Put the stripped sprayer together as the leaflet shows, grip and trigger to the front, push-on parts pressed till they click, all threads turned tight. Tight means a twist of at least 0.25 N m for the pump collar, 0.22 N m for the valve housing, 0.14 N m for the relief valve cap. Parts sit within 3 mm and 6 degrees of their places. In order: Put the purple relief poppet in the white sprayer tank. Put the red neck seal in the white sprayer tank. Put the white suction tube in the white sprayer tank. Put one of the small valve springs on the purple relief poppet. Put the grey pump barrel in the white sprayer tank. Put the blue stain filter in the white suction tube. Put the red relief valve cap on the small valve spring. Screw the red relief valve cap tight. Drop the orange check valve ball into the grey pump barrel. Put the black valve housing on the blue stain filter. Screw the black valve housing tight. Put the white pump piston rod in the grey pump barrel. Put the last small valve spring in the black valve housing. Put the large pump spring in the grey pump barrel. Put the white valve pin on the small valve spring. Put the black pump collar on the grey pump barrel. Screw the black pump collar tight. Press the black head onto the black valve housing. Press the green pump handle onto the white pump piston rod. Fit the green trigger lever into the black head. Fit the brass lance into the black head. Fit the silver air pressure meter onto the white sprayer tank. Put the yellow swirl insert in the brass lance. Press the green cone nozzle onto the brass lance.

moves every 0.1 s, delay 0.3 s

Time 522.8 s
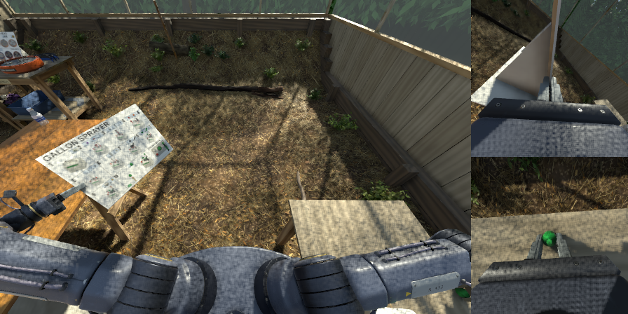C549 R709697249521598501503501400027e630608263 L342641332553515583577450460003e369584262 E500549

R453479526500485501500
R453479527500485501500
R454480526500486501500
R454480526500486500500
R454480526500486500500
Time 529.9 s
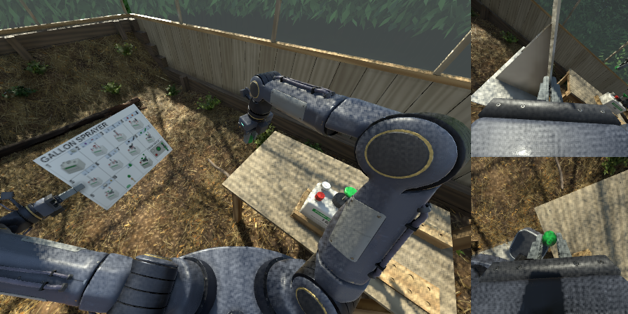C549 R510607361488598517582500558027e553539281 L341640329553515583577450461003e368584259 E500549

B501516411
B502516410
B502516410
B501517408
L503495491503500500500 B500517409
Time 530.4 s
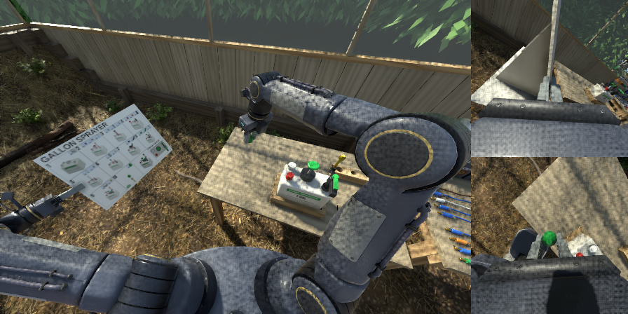C549 R510608361488598517582500558027e553539281 L341640329553515583577450460003e368584259 E500549

B500516412
L501499499 B501515414
B502516412
B502515416
B502514417
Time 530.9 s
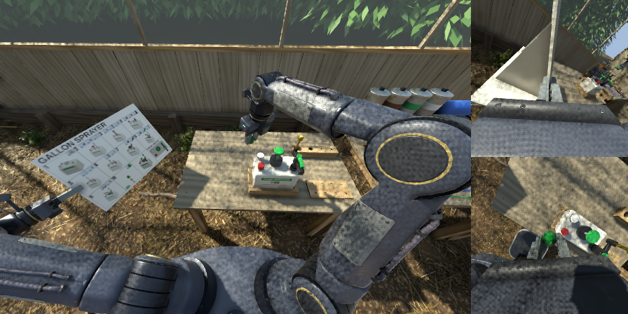C550 R511607358488598517582499558027e557538276 L343641326553515584577450461003e371583256 E500549

B502514417
B502515419
B501515421
B501514423
B501512428
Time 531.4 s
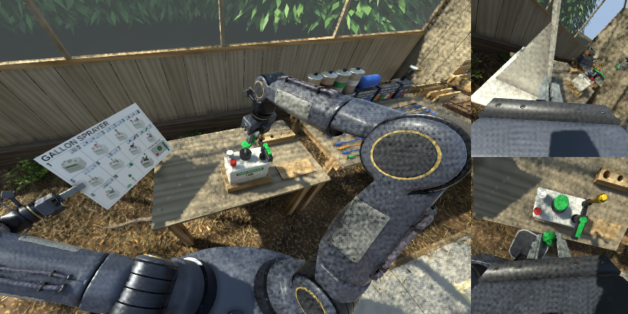C549 R513607361488598517582500558027e558539280 L344640329553515583577450461003e372582259 E500549

B501512428
B500512432
B500512434
B501511438
B501510443
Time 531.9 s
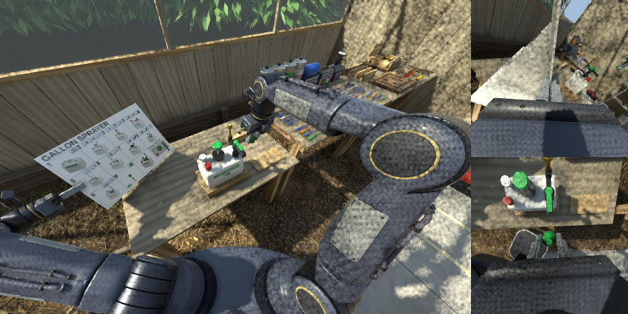C549 R513608361488598517582500558027e558539280 L344641329553515583577450461003e373582259 E500549

B501510445
B500509450
B500509452
B500509455
B500508460
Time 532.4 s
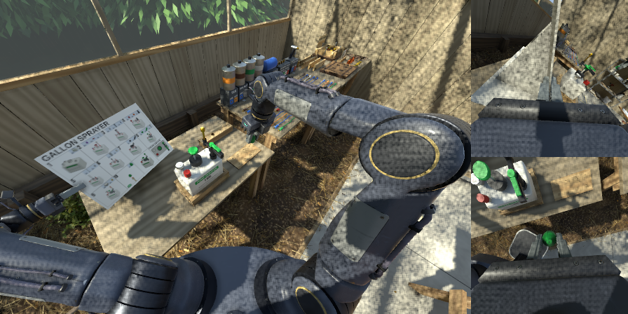C549 R513608361488598517582500558027e558539280 L344641329553515583577450460003e373582259 E500549

B500506465
B500505470
B501504474
B501504478
B500503482
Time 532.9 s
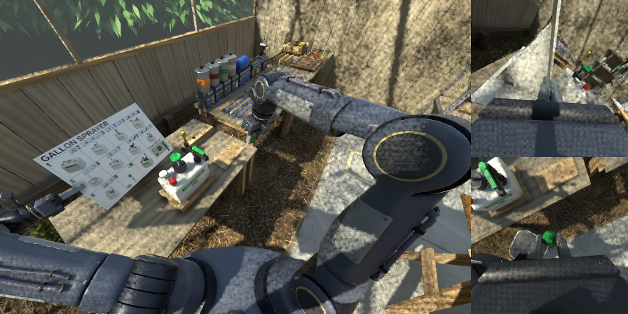C549 R514607360488598517582500558027e559539279 L345641329553515583577450461003e373581258 E500549

B500502487
L502499499502500499500 B500501492
hold
hold
hold
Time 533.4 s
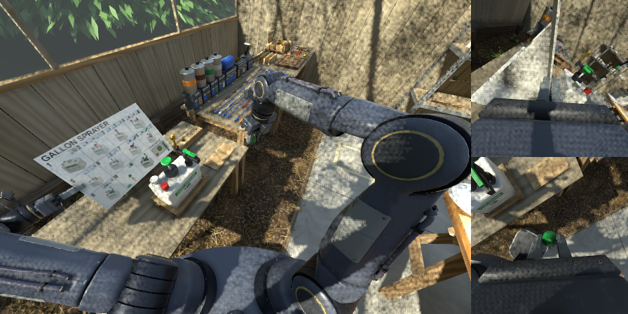C549 R513607360488598517582500558027e558539280 L345640329553515583577450460003e373581259 E500549

hold
hold
hold
hold
L501514497
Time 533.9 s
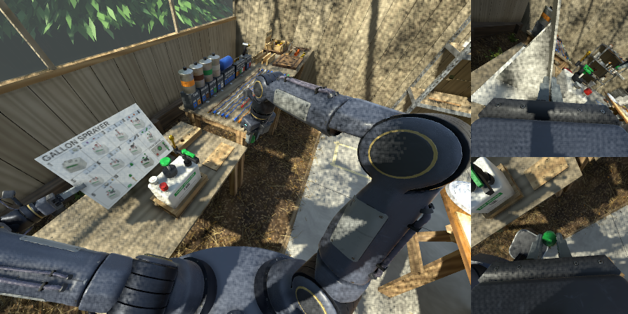C549 R513608361488598517582500558027e558539281 L344641330553515583577450461003e373582259 E500549

L501530496
L500538496502499499500
L500536496
L501533496
L501528497
